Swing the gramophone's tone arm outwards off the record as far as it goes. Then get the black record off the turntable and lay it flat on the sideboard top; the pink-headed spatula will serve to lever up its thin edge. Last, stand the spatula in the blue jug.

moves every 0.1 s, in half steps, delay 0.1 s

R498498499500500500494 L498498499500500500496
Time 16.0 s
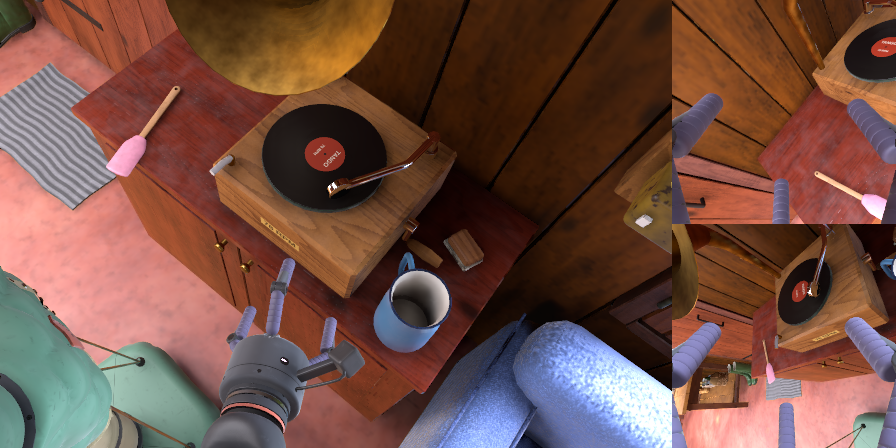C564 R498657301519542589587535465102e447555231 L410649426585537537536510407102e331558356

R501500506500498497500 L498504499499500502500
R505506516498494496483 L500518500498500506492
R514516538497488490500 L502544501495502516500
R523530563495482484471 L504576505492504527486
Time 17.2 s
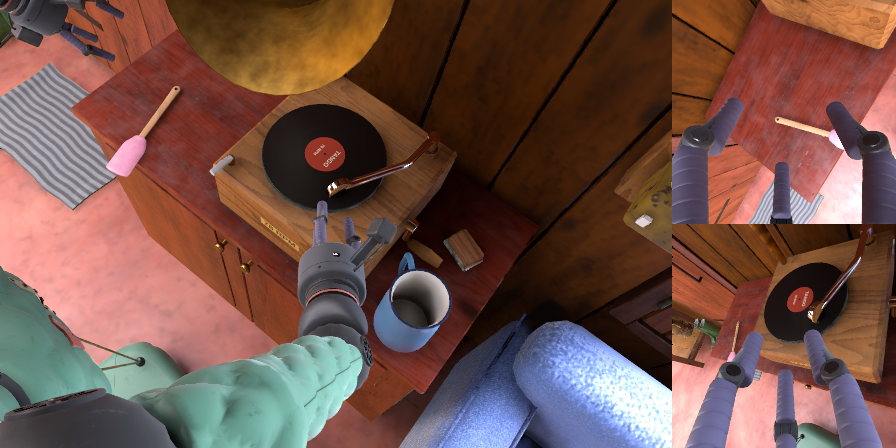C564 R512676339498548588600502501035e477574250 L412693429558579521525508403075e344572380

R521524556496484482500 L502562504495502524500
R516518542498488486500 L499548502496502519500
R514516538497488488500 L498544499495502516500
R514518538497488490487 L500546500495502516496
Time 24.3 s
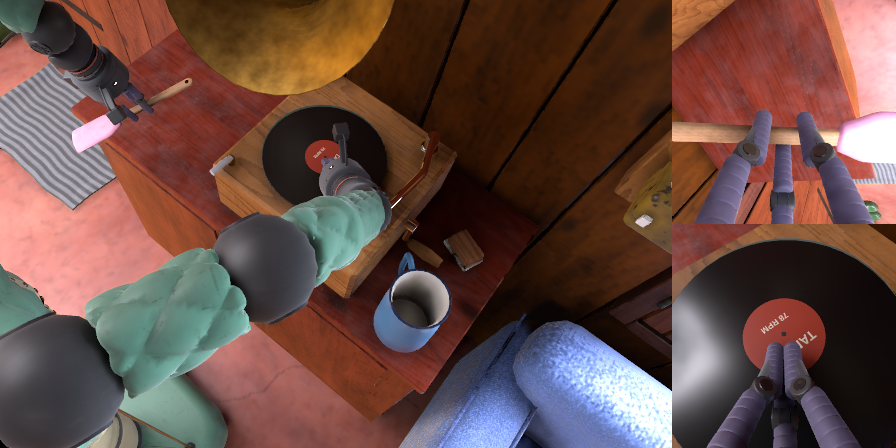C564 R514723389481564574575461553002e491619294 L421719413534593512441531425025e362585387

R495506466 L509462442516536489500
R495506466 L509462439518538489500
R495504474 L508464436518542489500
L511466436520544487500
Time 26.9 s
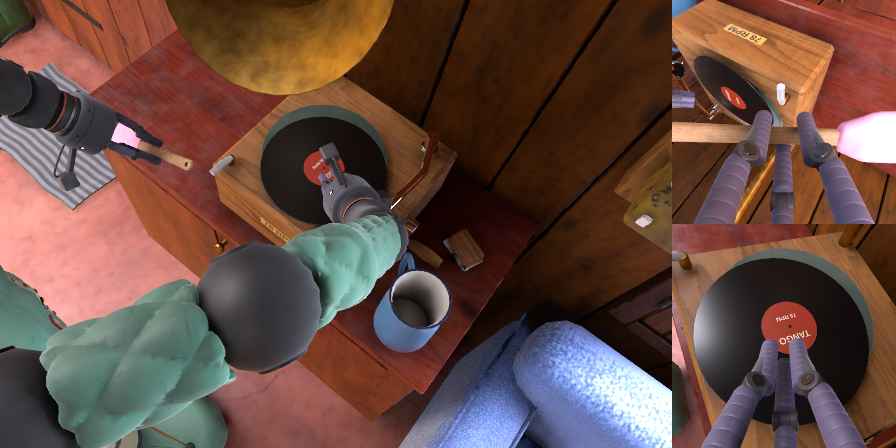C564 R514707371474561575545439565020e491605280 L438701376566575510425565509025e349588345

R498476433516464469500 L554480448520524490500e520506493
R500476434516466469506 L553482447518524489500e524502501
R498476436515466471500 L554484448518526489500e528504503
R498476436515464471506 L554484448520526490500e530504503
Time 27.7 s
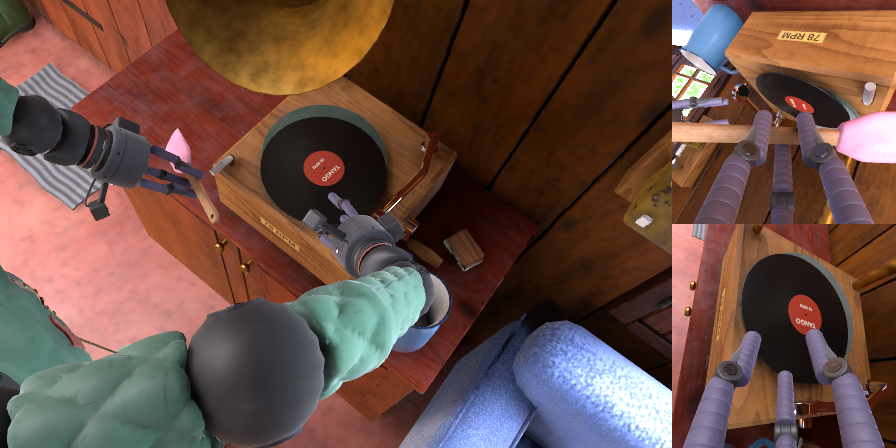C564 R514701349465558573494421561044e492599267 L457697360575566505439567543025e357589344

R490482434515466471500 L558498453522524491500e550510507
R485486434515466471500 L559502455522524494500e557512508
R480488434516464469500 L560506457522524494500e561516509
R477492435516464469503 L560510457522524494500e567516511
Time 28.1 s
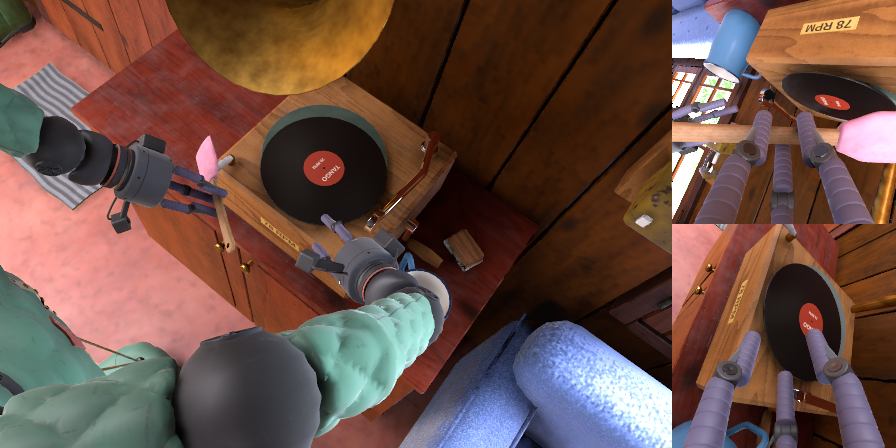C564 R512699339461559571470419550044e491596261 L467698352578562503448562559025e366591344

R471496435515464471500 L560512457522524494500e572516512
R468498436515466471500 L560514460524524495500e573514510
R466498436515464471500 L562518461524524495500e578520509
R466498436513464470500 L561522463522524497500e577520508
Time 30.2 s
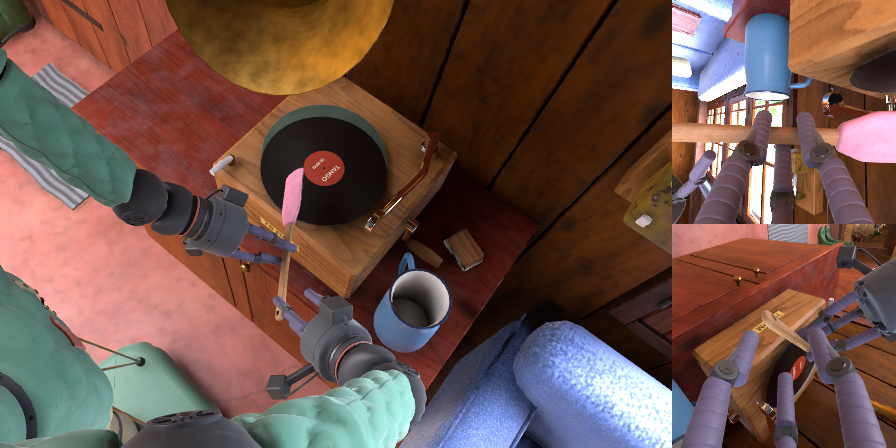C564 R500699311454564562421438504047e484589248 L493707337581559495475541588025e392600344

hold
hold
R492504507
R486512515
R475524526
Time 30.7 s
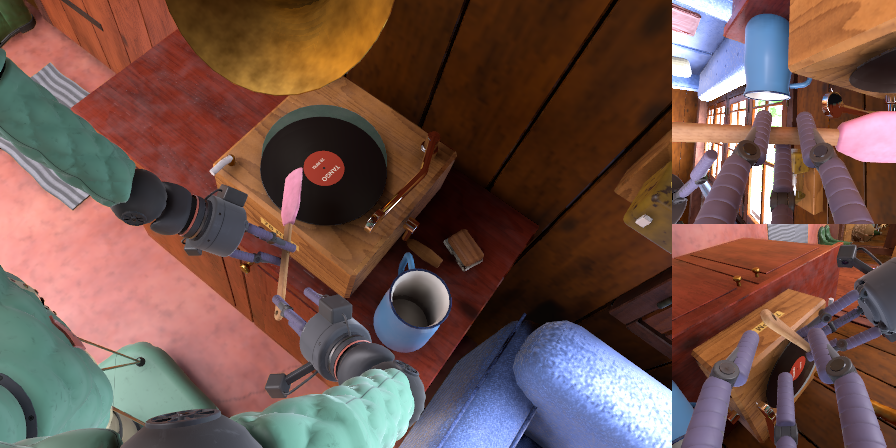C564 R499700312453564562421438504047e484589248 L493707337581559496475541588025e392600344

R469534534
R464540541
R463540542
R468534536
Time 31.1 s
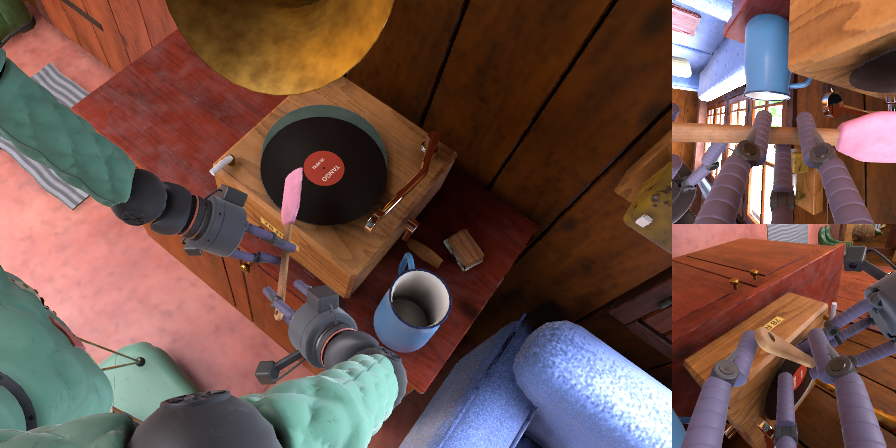C564 R494706318453564561422438504047e486593252 L493707338581559496475541588025e392600344

R474524528
R484514515
hold
hold
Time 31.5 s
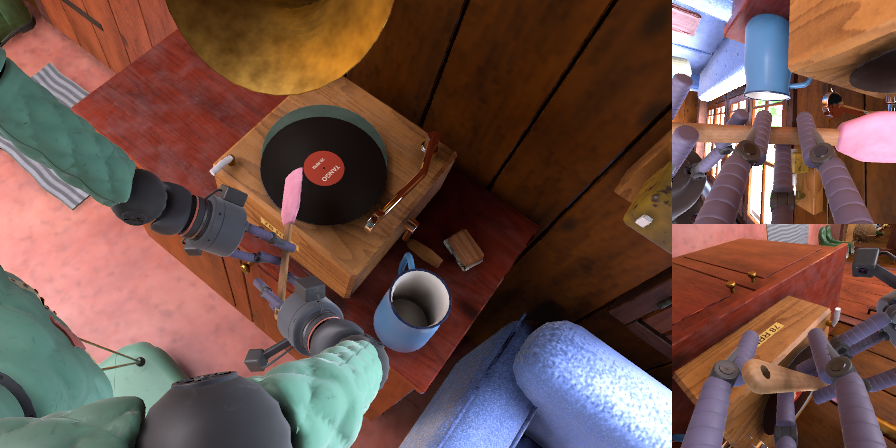C564 R491710322453564561421438504047e486596254 L493707338581559495475541588025e392600344

R497498500500500500460
R497496500500500500460
R497496500500500500460
hold
R497496500500500500460
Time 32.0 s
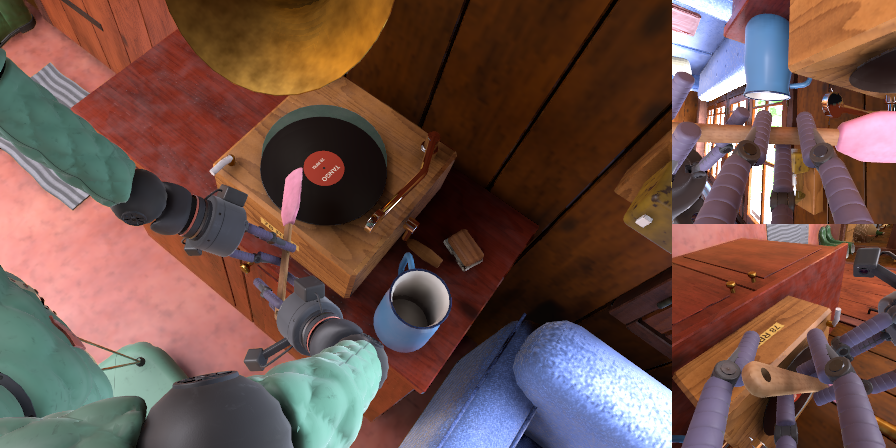C564 R491710322453564562422438504034e486596255 L493707338581559495475541588025e392600344

hold
R492496497500498500500
hold
L501496506
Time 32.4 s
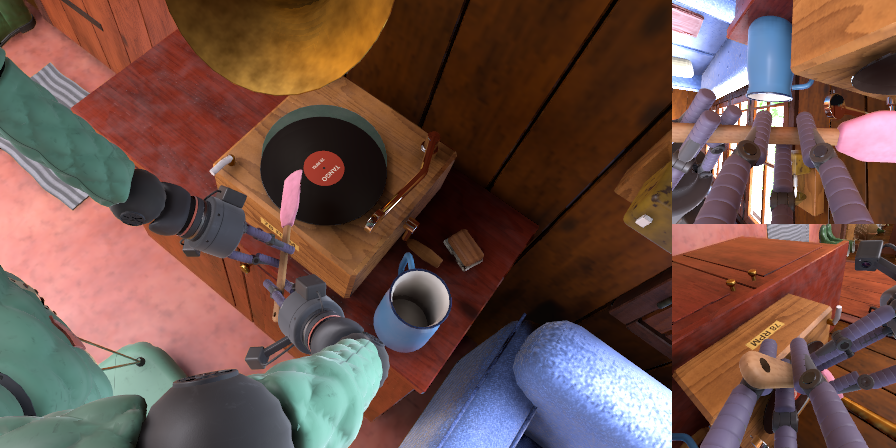C564 R492710322454564562421439505014e486596255 L492707337580559494476541588025e392600344

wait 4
L501494506503498500523
hold
hold
hold
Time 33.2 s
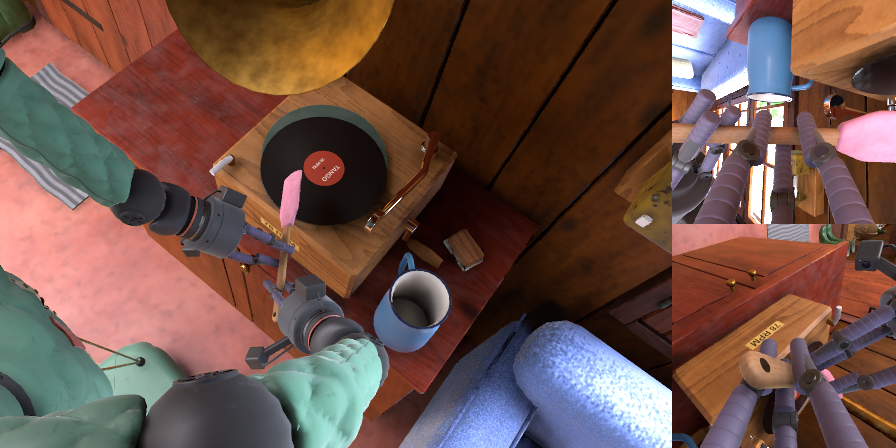C564 R492710322453564561421438505014e486596255 L493707337580559495475541588037e391600344

hold
L497498500
L494494501498498499500
L487490500495496496500
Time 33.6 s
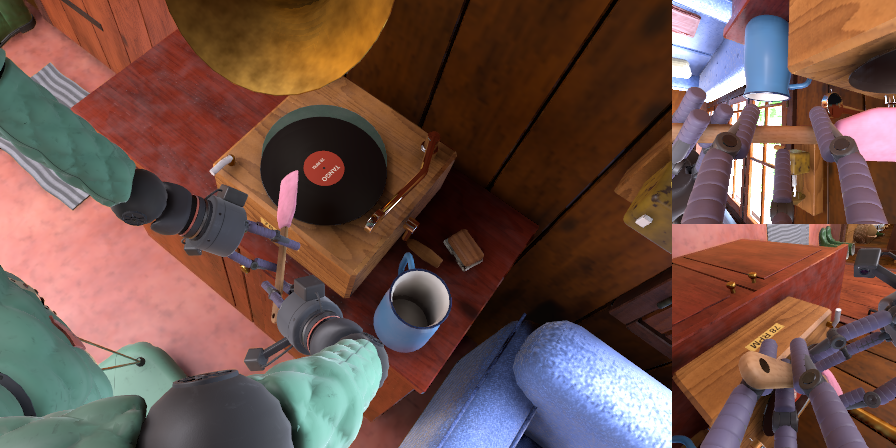C564 R491710322453564561421438504014e486596255 L493707338580559496475540588048e392600344

R498498499 L476482502491490496500
R499498494500500503500 L460472503484482495500
R503500490501500508500 L456468505478476493500e476470505
R508502483501502516500 L462472511472472491500e484476511
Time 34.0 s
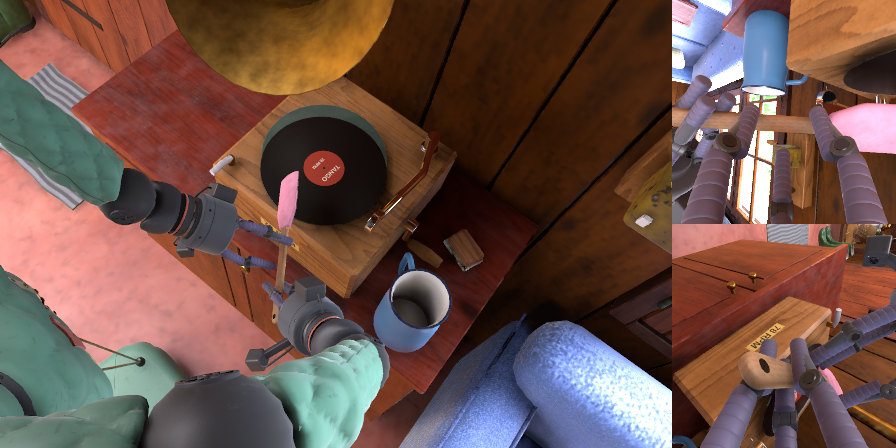C564 R492710321452563561422437504014e487596254 L488703338582557498469548582048e388597344

R514506475499502522500 L474480518468472489500
R520512467498502529500 L483488522465472486500
R522514461499500532500 L489492524465470486500
R521514459499500534500 L489494524465470486500
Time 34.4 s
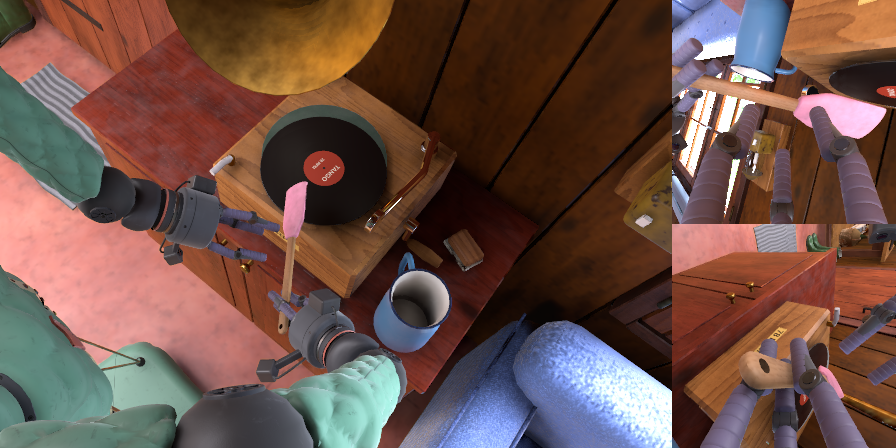C564 R495712317444556561433426505014e492603253 L485701341586551502460564566048e386596346

R523512457499502534500 L487494523465470486500
R523512457499502537500 L487494523466472485500
R524514458499502537500 L487494523466472485500
R524514458499502537500 L489494524465470486500
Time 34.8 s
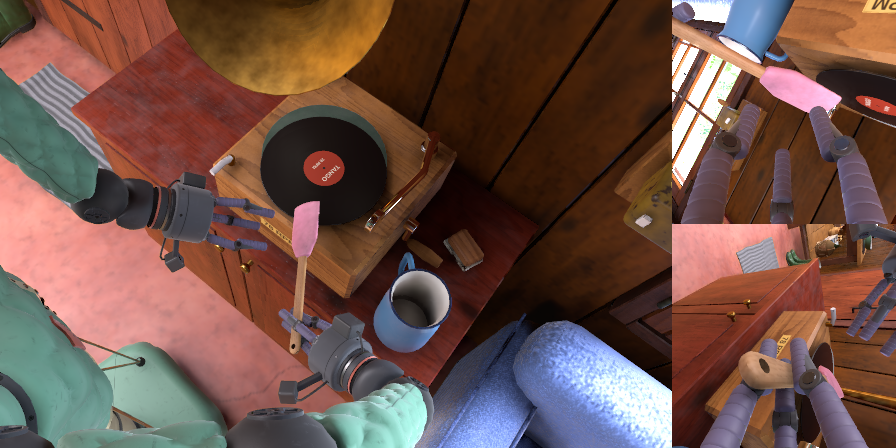C564 R499715309434543561449414506014e498614250 L484701345589545507457578545048e386597348

R523514463498502536500 L489496524465470486500
R520514467499502534500 L489494524465470486500
R514518478499502534500 L488496526466470485500
R507520490501502536500 L488494526466470485500
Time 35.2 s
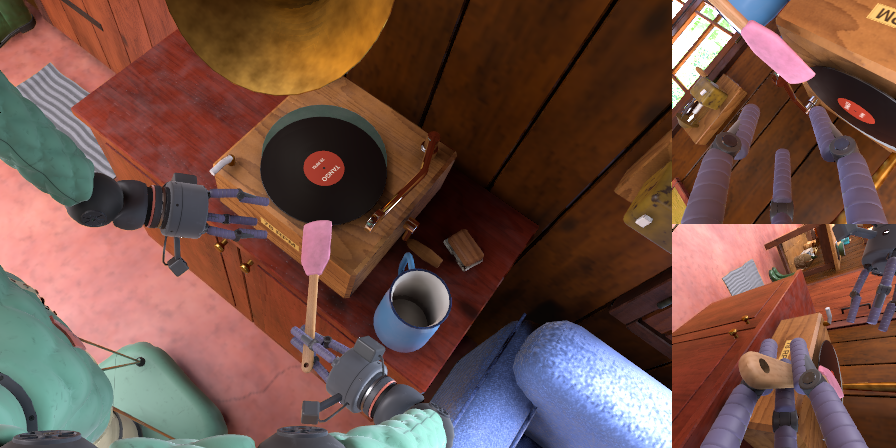C564 R503718304427530562468406508014e502627249 L482700349590540514458588520048e386599349

R502522504499502537500 L488494526466472485500
R499524512498502536500 L489494524467472487500e516504509
R498522513497502533500 L487496523467472487500e516502509
R498520513498502529500 L489496522468472489500e518502506
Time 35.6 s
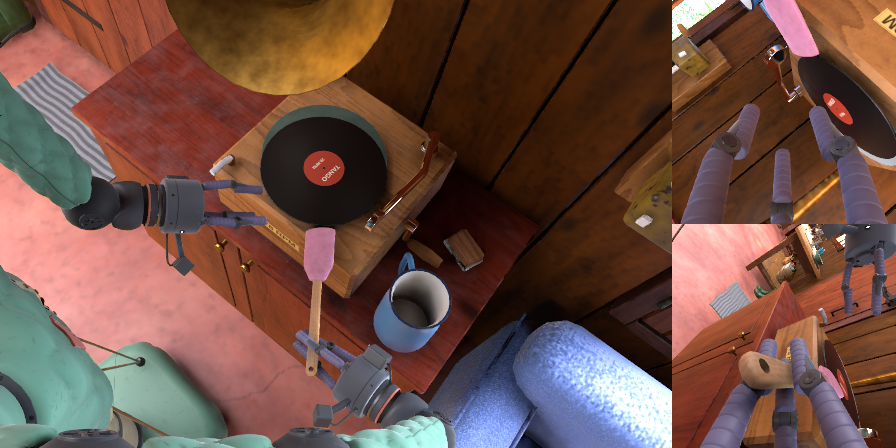C564 R504722305423515562488401509014e503641251 L481700353591537521463593496048e387600350

R494516511500502523500 L488496519473476489500e510504503
R496510509500502517500 L492494514482482491500e504504498
R496504505500502510500 L493496510489490494500e504508501
hold
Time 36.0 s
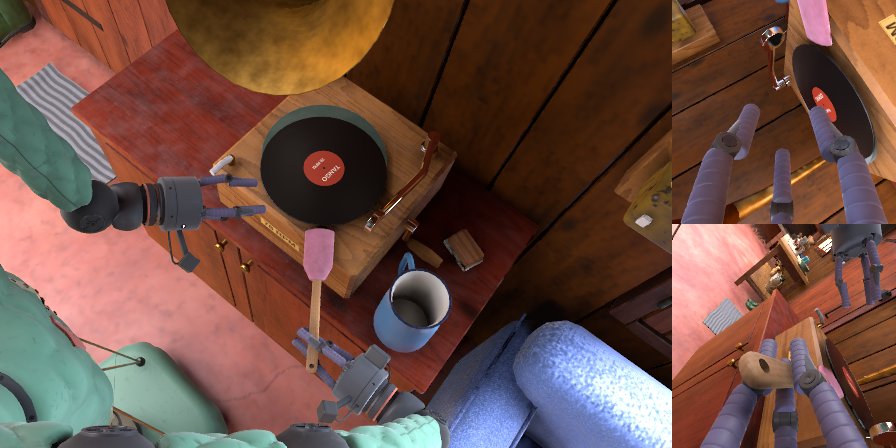C564 R504725306423506563500400510014e503649252 L480700356590535527469593481048e388600350

L498496503497498498500
hold
hold
L496496499500500500500
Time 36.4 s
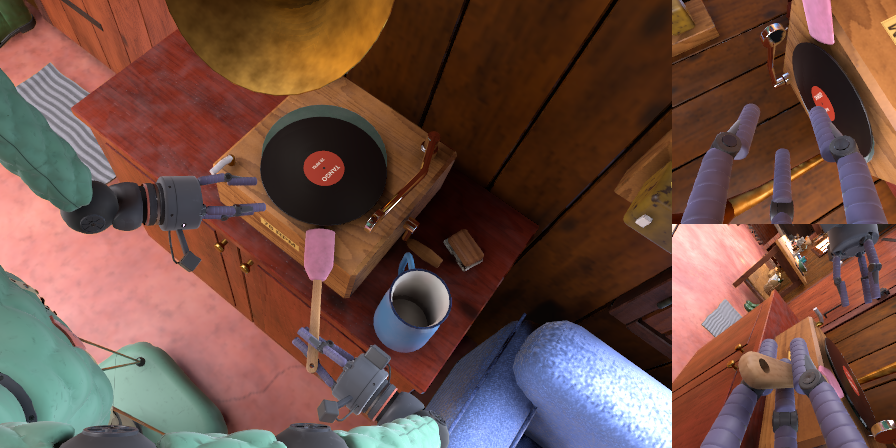C564 R504725306423506563500400510014e503650252 L480700356590535527470593479048e388600350

R496498502
R496500505 L496500502497498498500
R497504508 L496504505492494494497
R497506510 L496510509484490488500
R498506516 L494516515478484483495
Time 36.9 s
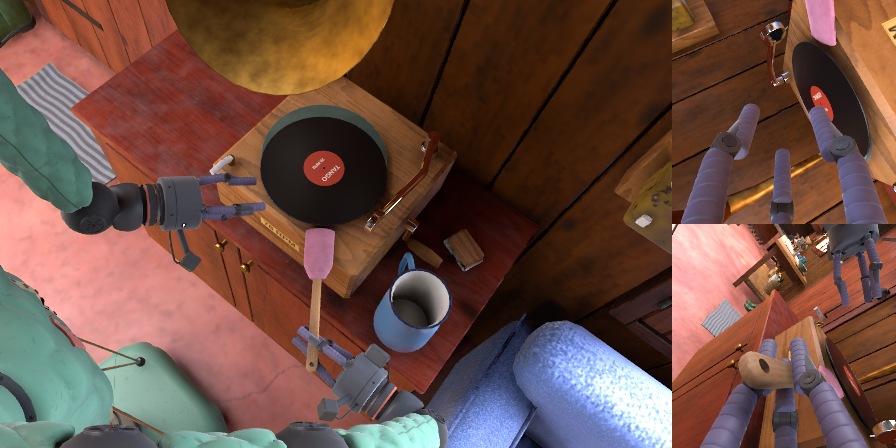C564 R504726307423506563500400510014e503651253 L480701357590533529473593475048e388602350

R498504519 L493520520471480478500
R497502520 L493524520468478476500
R497498520 L491526521465476473497
R497498520 L491526521465476473495
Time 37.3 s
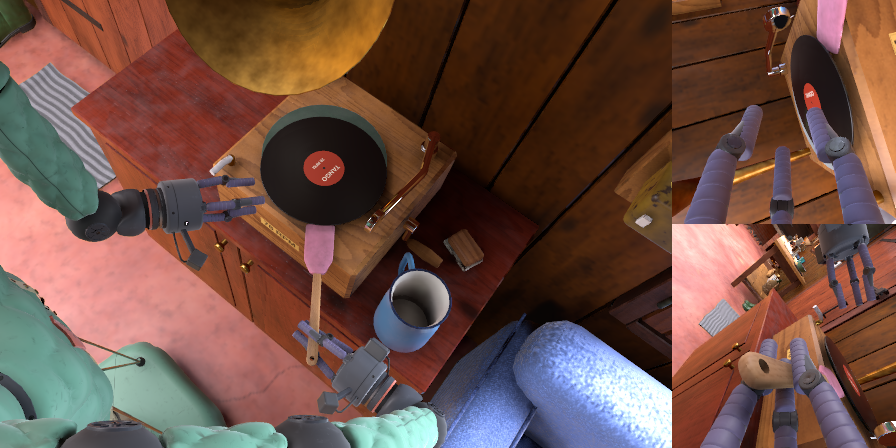C564 R504727311423505563500400508014e503653255 L479705360590527534489589456040e390608352

R499496522 L491526521465474473500e528544509
R499498522 L490524523465474473497e530542510
R499496522 L492526524465474473500
R498494519 L490526523465476473500
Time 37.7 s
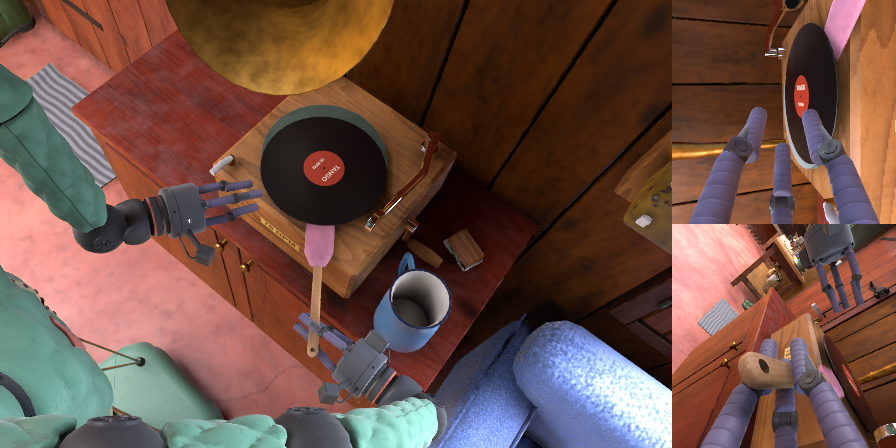C564 R504727314423505563500400509014e503653257 L478710364588522542510579439035e394615353

R496488515500500500500 L493526522466476472500
R497480508503500500500 L496524519466478472500
R497474508507500500500 L501524516466478469500
R498470509513500500500 L506522515466478469500
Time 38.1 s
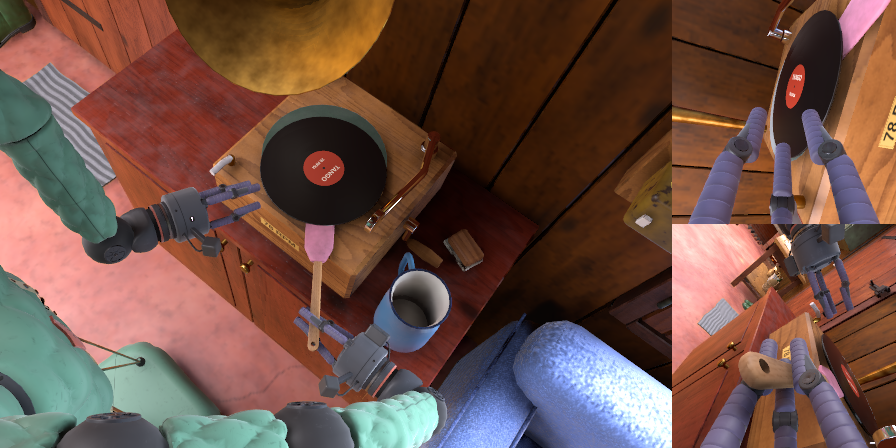C564 R504725316423505563501400509014e503651258 L478714367585517550530562428035e397623353

R499468512516500499500 L508520513469480469500
R498468513518500499500 L509518512472482471500
R496472512516500499500 L506512509478486476500
R495480506511500498500 L504508505485490484500
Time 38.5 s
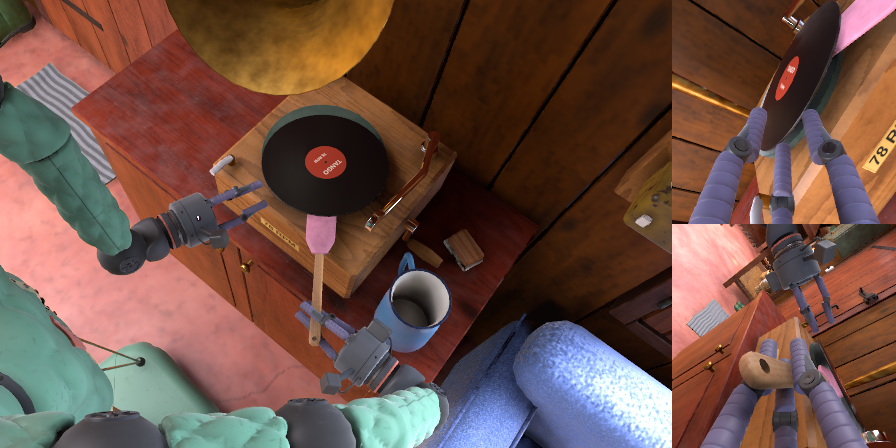C564 R505721318422501563501400502013e503650259 L480718370582512556547543423035e401630351

L499502502492494491500
R497492500
R497494500
hold
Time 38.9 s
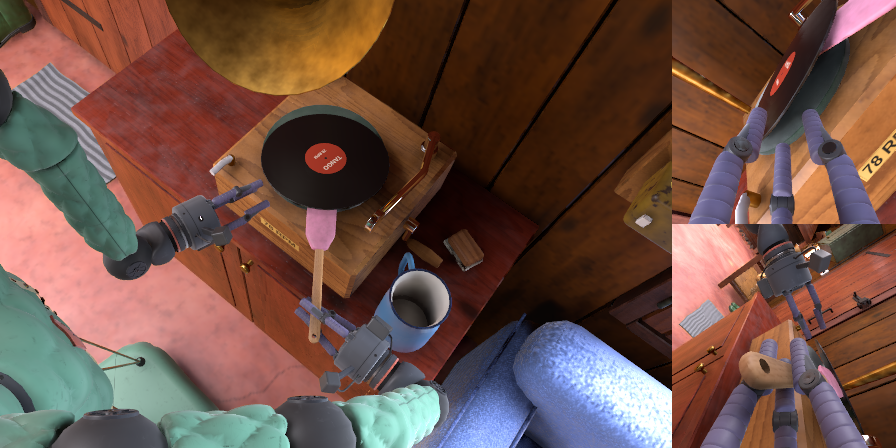C564 R505720318423500563500400500013e503650259 L480719370581511558550538423035e402631350

hold
L507498508
L515500516
L526502525
L531504529501500498500
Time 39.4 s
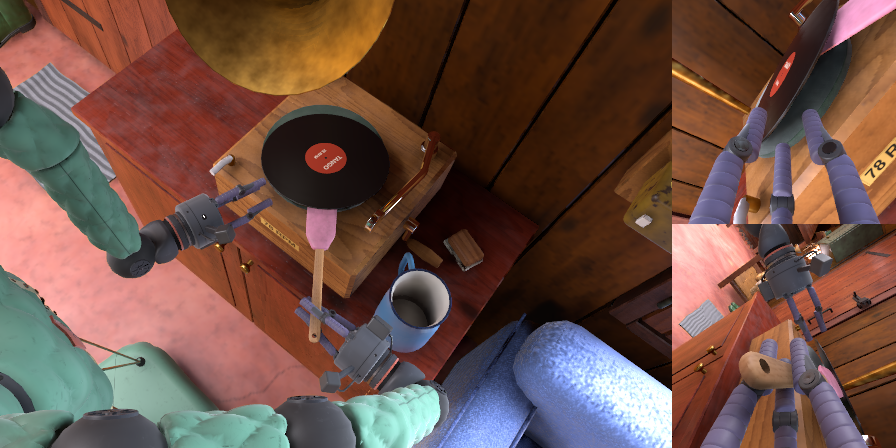C564 R505720318423500563500400500013e503650259 L483719372581511558550538423035e402632350

L534504528
L534502528
L532500524
L526500519
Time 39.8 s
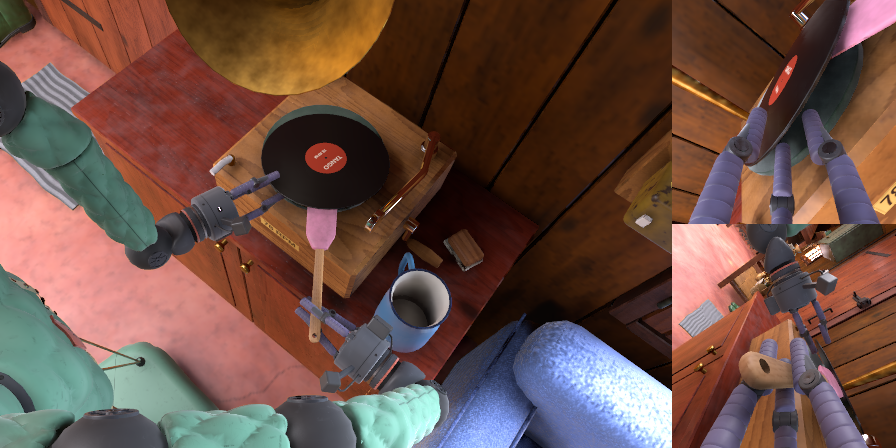C564 R505720318423500563500400500013e503650259 L489720376581510558551539423035e404635352

L515498514
L505498506
hold
L497496500500500500465
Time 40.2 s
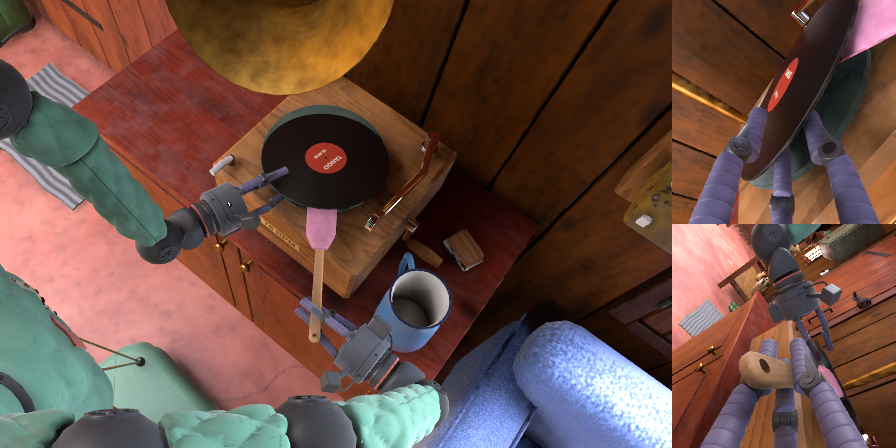C564 R505720318423500563500400500013e503650259 L491721378581510558551539423035e405635352

hold
hold
hold
hold
hold
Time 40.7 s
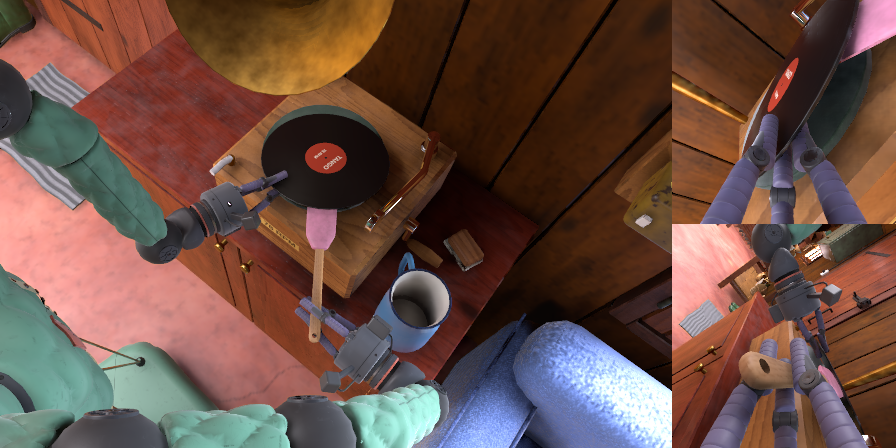C564 R505720318423500563500400500013e503650259 L491721378581510558551539423008e405635352

hold
hold
hold
L496486499503502502500
L493472500505504506500
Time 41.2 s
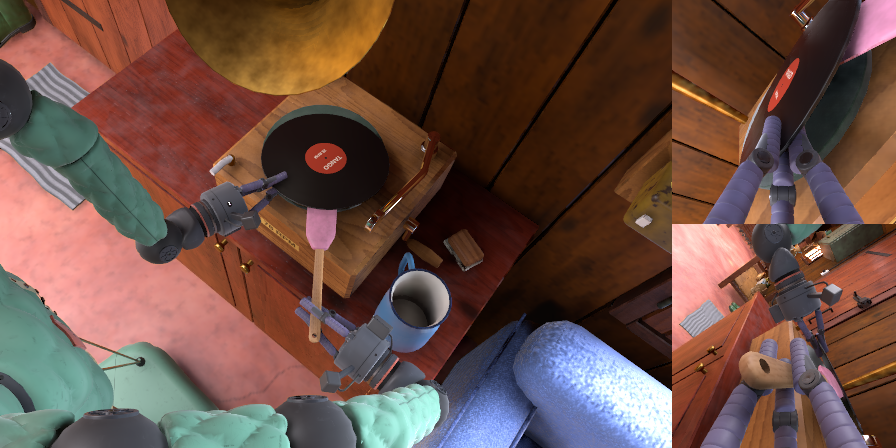C564 R505720318422500563500400500013e503650259 L491720378581510558551539423008e405635352

L490450500510508510500
L488434503512508511500
L488434503512508511500
L489446502510506510500
